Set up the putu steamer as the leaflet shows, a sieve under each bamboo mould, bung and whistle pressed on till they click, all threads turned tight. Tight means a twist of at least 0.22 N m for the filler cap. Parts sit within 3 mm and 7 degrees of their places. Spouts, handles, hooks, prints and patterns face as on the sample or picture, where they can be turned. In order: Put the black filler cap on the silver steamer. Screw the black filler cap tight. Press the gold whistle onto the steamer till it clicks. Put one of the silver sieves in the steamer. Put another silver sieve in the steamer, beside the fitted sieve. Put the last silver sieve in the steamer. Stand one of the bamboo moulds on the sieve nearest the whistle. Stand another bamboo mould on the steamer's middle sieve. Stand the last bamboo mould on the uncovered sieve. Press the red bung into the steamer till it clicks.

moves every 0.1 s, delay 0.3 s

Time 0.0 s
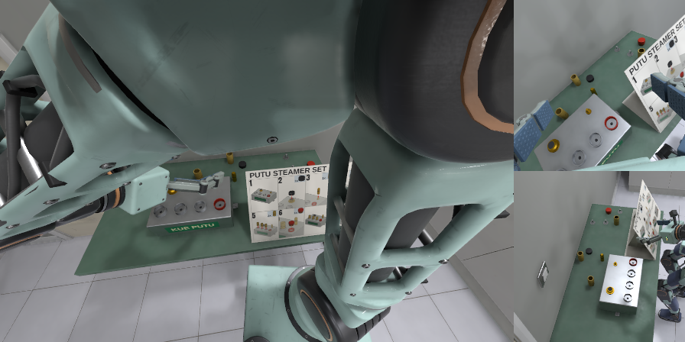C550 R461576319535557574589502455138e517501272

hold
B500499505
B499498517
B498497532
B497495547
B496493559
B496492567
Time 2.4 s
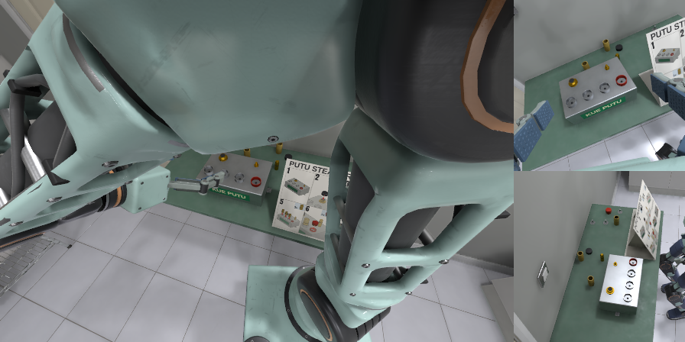C550 R462577321536558573589503454138e517501272

R529528535492511506495
R529527535493511506500
R528526534493511506494
R528527534494511506500
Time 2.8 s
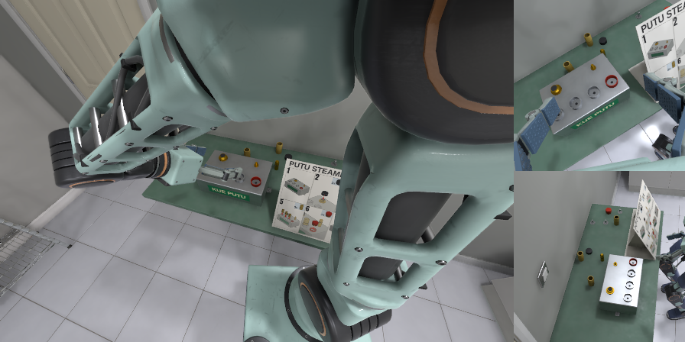C550 R473588334542568560580502440124e520501275

R528527534494511507495
R528526534494511507500
R529527535494511507494
R528527535495510507500
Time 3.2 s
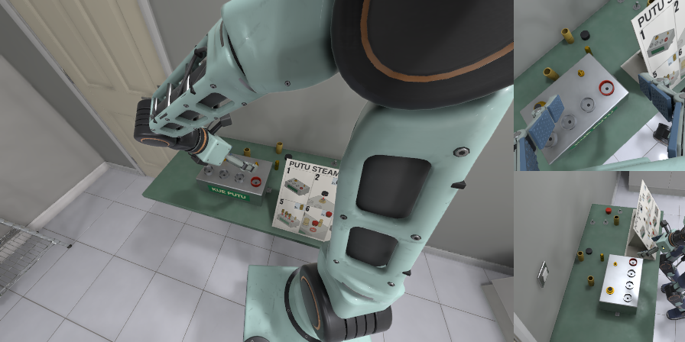C550 R486600349545578544569502427113e523503283

R528526534496510508494e516514530
R528526534496511508500
R528527534496511508495
R527527534496511508500
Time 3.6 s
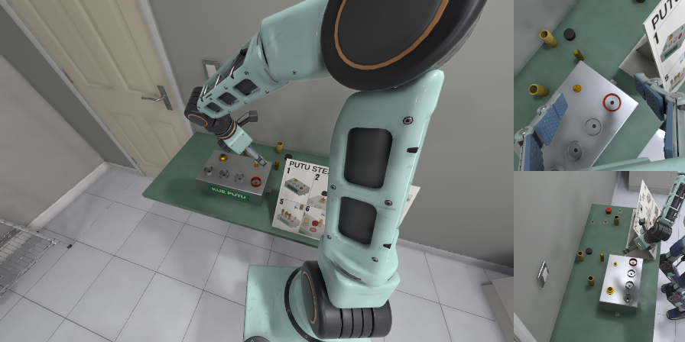C550 R498611365542586529555501417103e527507296

R528527535497511508495
R528527535498510509500
R528527534498510509494
R527526534498511509500
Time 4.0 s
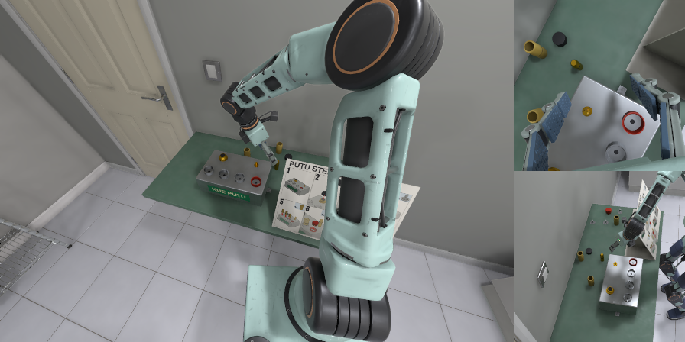C550 R510623380535592516540500408093e535515310

R527527535498511508495
R527527535499511508500
R527527535499511509495
R528527535500511509500
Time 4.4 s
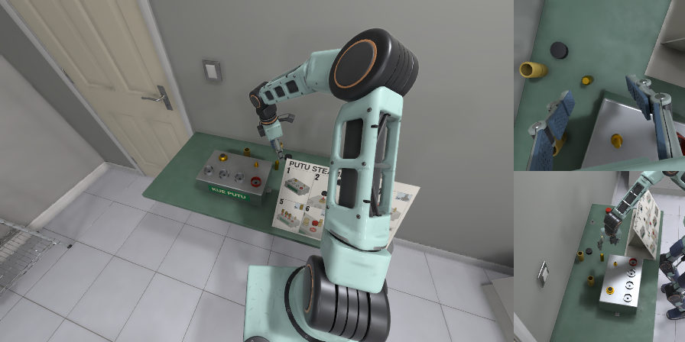C550 R523635395525597506524500403082e543527322

R527527535500510509495
R524526532501510508500
R521525529501509507500
R515521521501506505500
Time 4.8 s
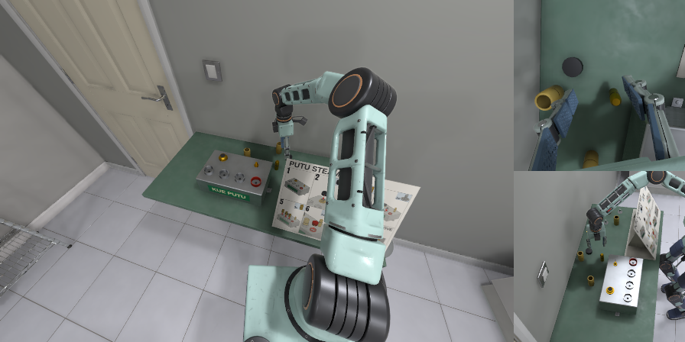C550 R535647410512599500507499400072e551544333

R509515512501503503500
R503507505
R500502501501501500500
hold
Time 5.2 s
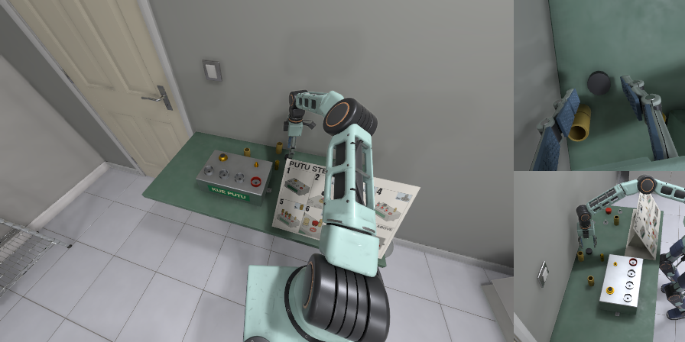C550 R544657422501600499494499400067e555561340

R500499500
hold
R500500500
R497506499500500500495
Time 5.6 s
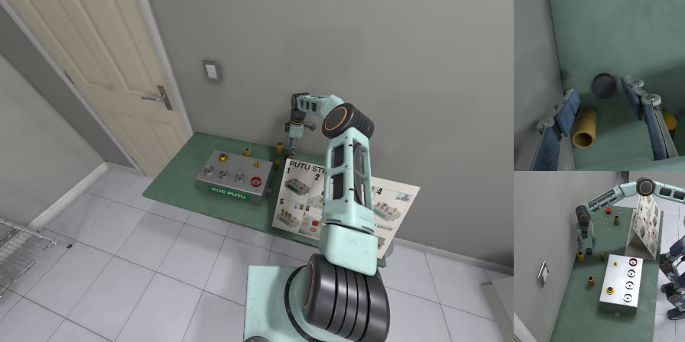C550 R545659424500600500493500400067e555564341

R491516496
R490521496500500500488
R495519498
R499512499
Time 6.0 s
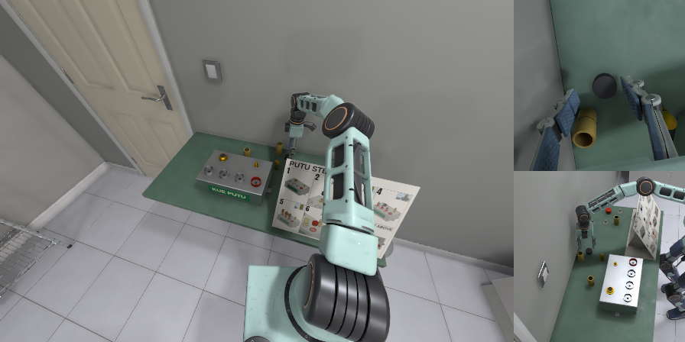C550 R545660424500600500493500400067e555564341

hold
hold
R500500500
hold
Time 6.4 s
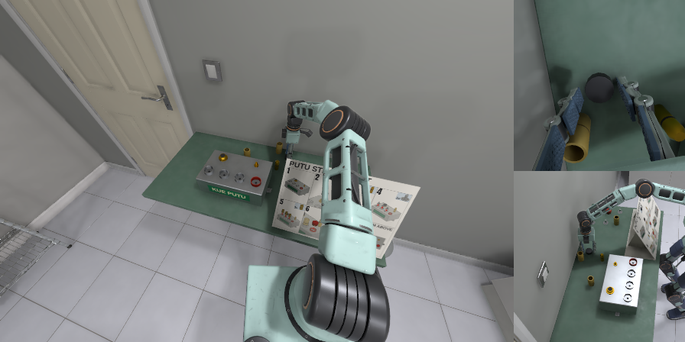C550 R542668422500600500492500400055e555566341

R500502500
R500503500
R500505500
R500506500
R500500500
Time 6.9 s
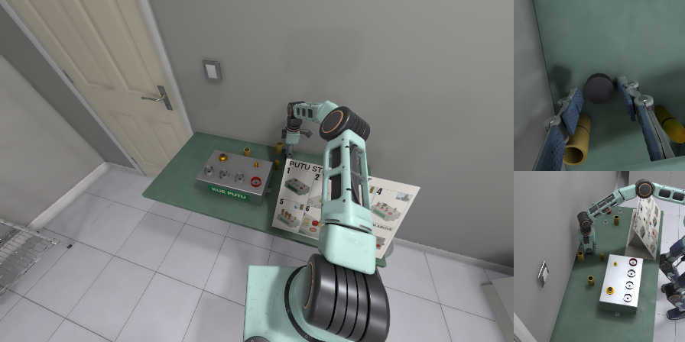C550 R542668422500600500492500400055e555566341

hold
hold
hold
hold
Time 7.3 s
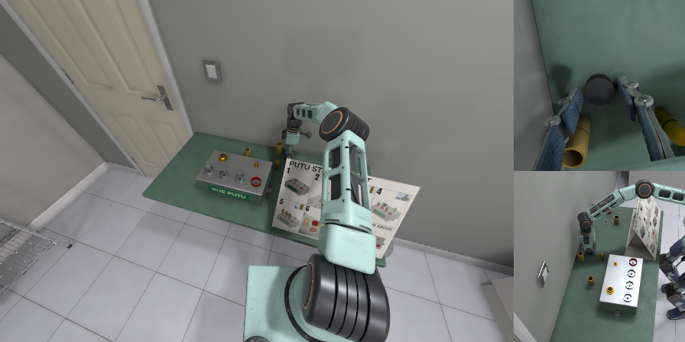C550 R542669422500600500492500400055e555567342

hold
R500500501500500500473
R500498501
R500496500
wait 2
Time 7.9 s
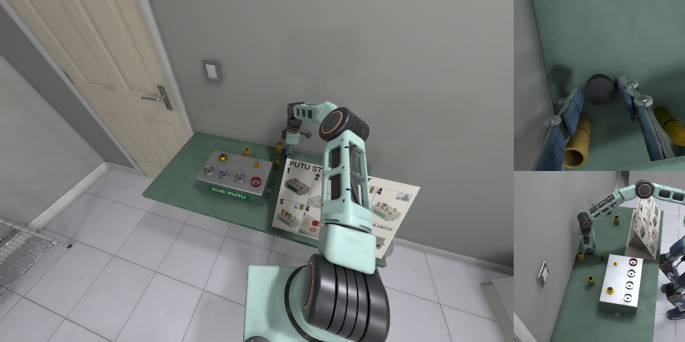C550 R542669423500600500492500400050e555567342

hold
R500484500500498500500
R499467500500495500500
R496454499500493500500
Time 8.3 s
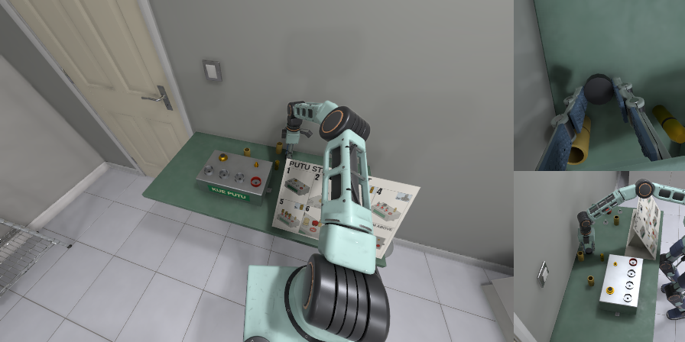C550 R542668422500600500493500400040e555566341

R491452498499491500500
R483451498499488500500
R475454497499486500500
R467459496500484500500
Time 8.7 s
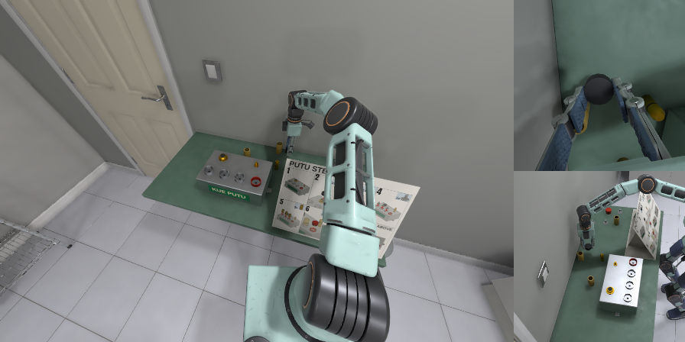C550 R541653422500600500501500400040e555559339

R462465495500483500500
R458468494500483500500
R456470494499482501500
R455472493499482501500
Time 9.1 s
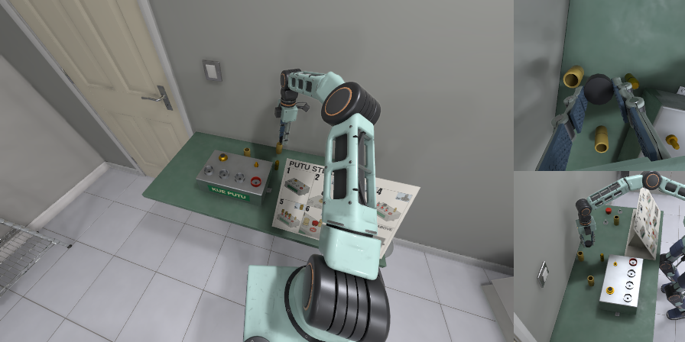C550 R529634421500600500523500403040e550550337

R456476493500482500500
R456481491500482500500e481497500
R454487489500482500500e482499500
R456496487500482500500
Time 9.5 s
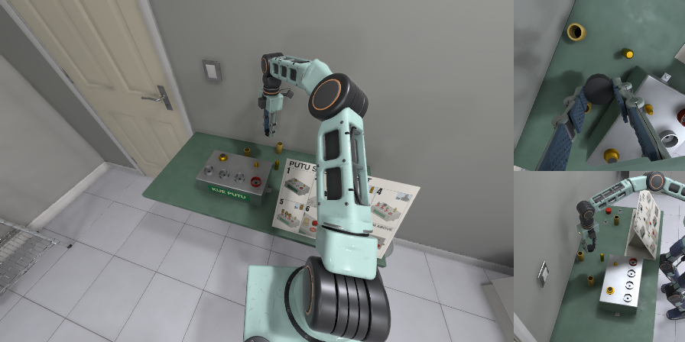C550 R510621418500600500548500412040e541545335

R455502485500481500500
R454509483500481501500
R454515481500482501500
R455518480500482501500
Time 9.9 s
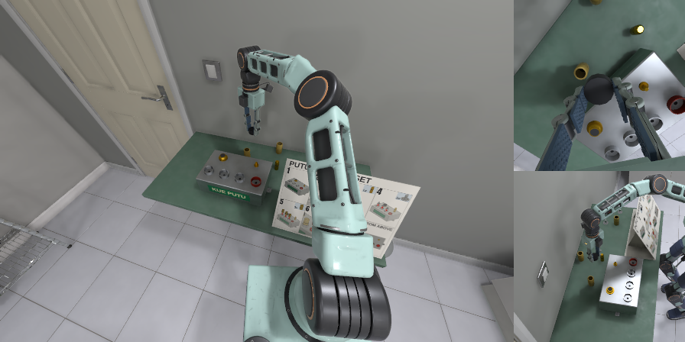C550 R490617412500600500571500429040e533544335

R455519480500482500500
R458520481500483500500
R462520483500485500500
R474518488500490501500
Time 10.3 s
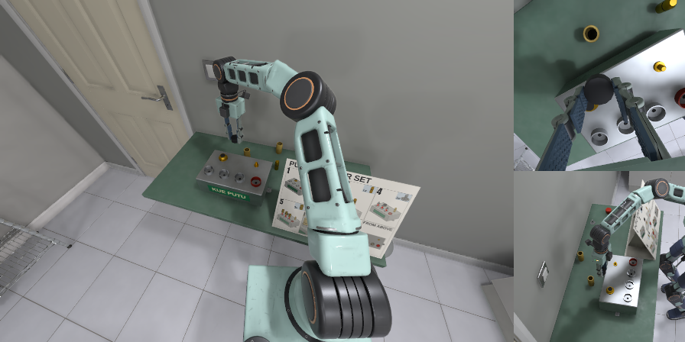C550 R470623404500600500587500451040e525544335

R486514494500495501500
R495507498
R499502499500499500500
hold
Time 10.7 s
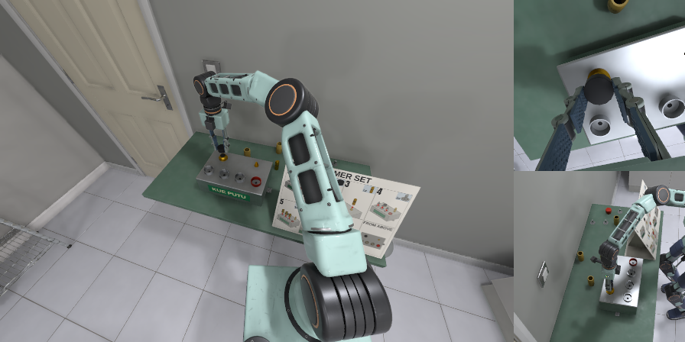C550 R457631398500600500595500469040e518547336

hold
hold
hold
R502506500
R503511500
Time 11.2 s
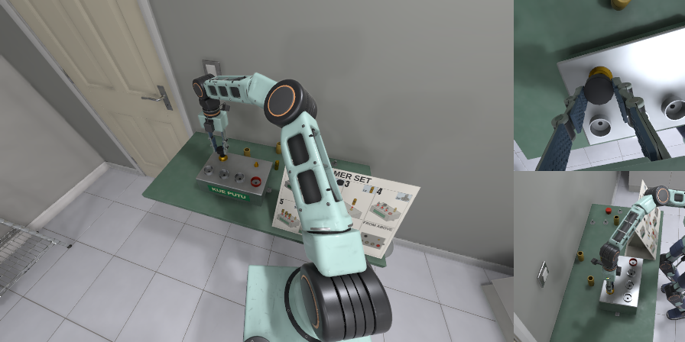C550 R456632397500600500595500470040e517548336

R503509500
hold
hold
hold
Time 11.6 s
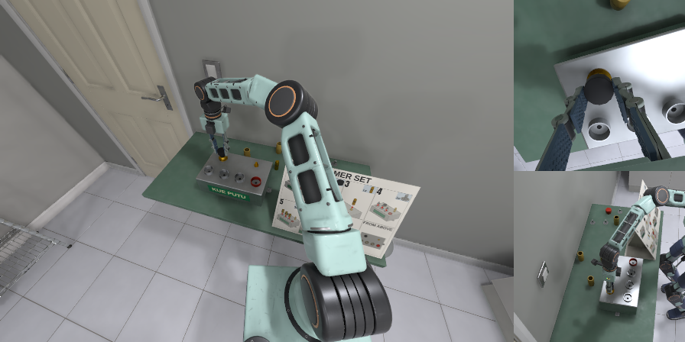C550 R457635397500600500595500470040e518549336

hold
R499502500
R499504500
R500506500
R500505500
R500505500
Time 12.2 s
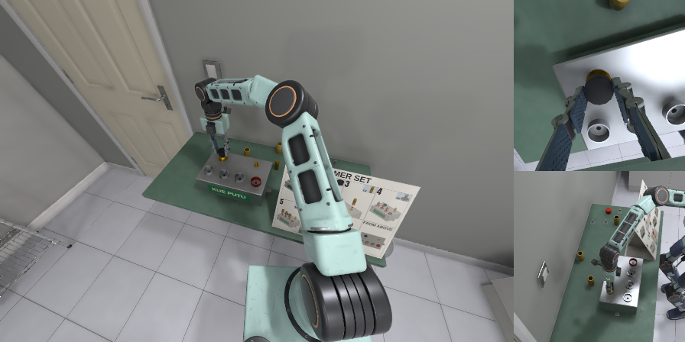C550 R457636397500600500595500470040e518549336

R500505500
R500505500
R500505500
hold
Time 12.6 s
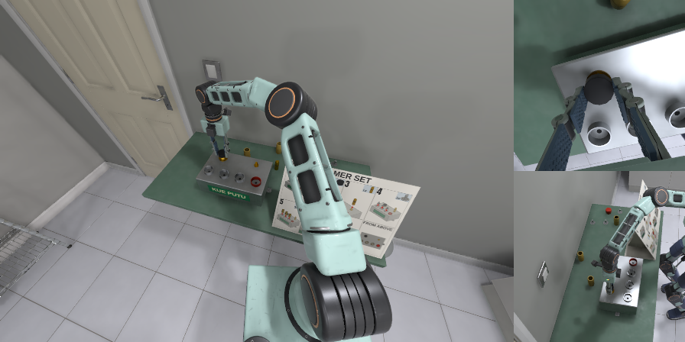C550 R456638398500600500595500470040e518550337

hold
hold
R500500501500522500500e499501500
R500500501500543500500
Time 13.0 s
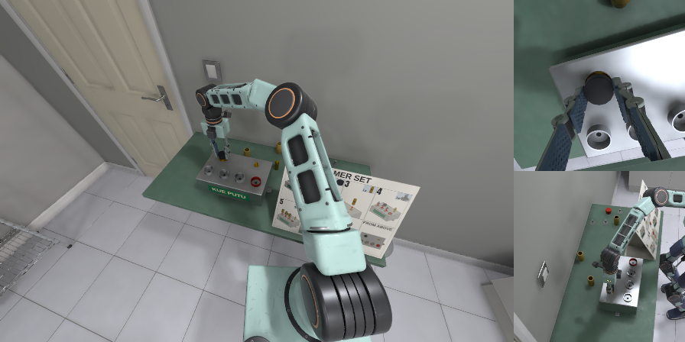C550 R456640397500600500595500470040e518550337

R501500501500551500500
R501500501500552500500
R502500500500552500500
R502500500500552500500
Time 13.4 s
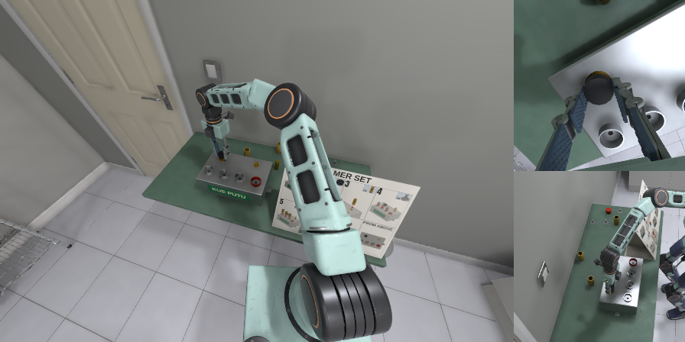C550 R456640397500600500582500442040e517550337

R502499499500553500500
R503499499501552500500
R503499498501552500500
R503499498501552500500
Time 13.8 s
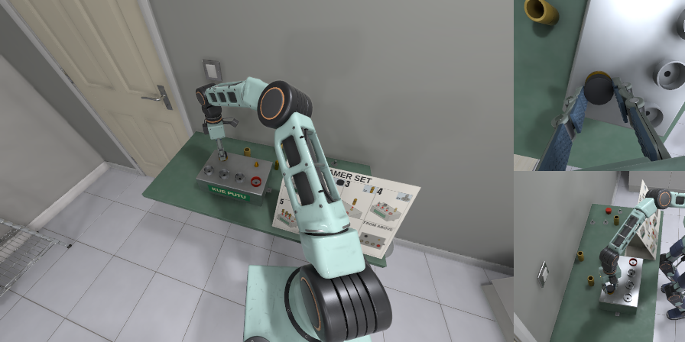C550 R456640398500600500517500401040e513548335

R503499497501552500500e495493496
R502499497500552499500
R502499497500552499500
R502499496500552499500
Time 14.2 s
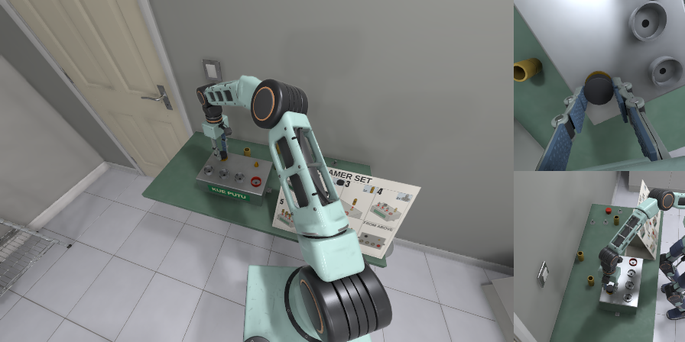C550 R456640398499600500442499418040e510545332

R501499496500552499500
R501499496500553500500
R500499496500553500500
R500499496500552500500
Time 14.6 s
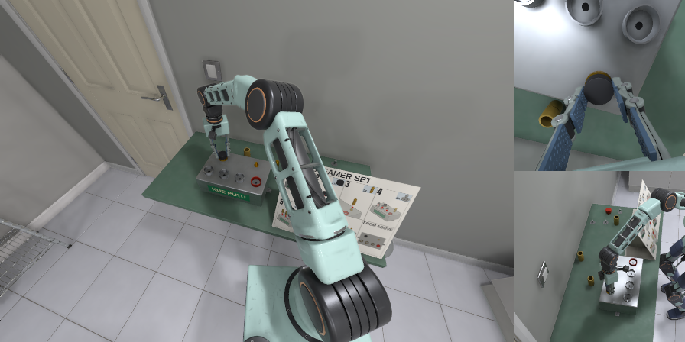C550 R456640398499600500402499483040e507544330

R499498496500552500500
R499498496500552500500
R498498497500552500500
R498498497500552500500
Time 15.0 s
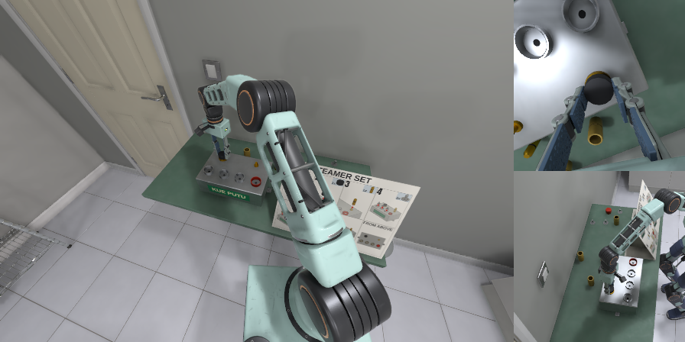C550 R457641398499600500418499558040e502542328

R498498498500552500500e492499495
R498498498501552500500
R497498499501552500500
R497498499501549500500
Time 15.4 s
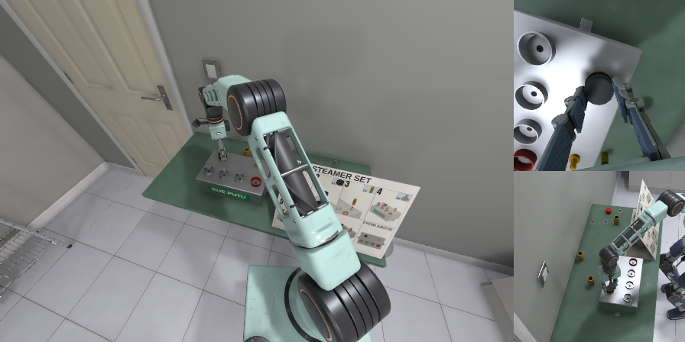C550 R457641398500600500483500599040e497542325

R498498500501531500500
hold
hold
hold
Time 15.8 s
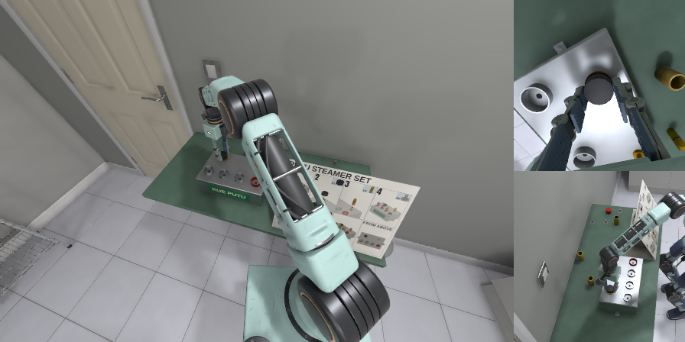C550 R457641397500600499556501583040e493542323

R500500500500500500500
hold
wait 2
R500500500500500500512
hold
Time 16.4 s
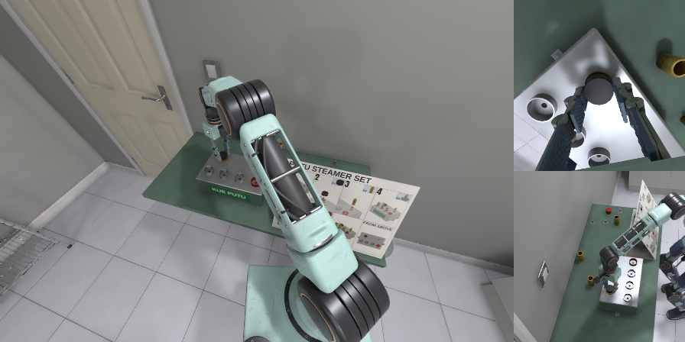C550 R457641397500600499564501577040e493542323

hold
hold
R500500500501491500500
R499499500501471500500
R499498501500454500500
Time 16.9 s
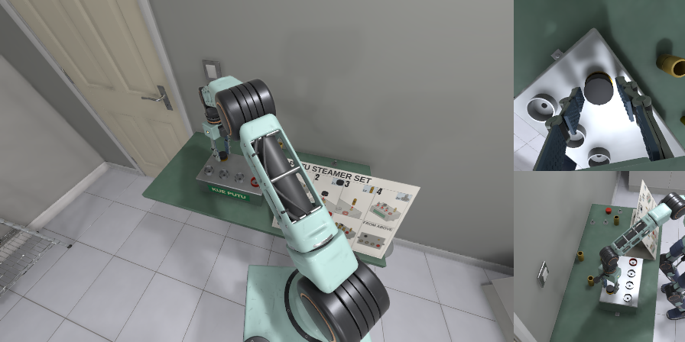C550 R457641397499600499564501577052e493542323

R499498501499449500500
R500500500499448500500
R499500500500448500500
R500500500500448500500
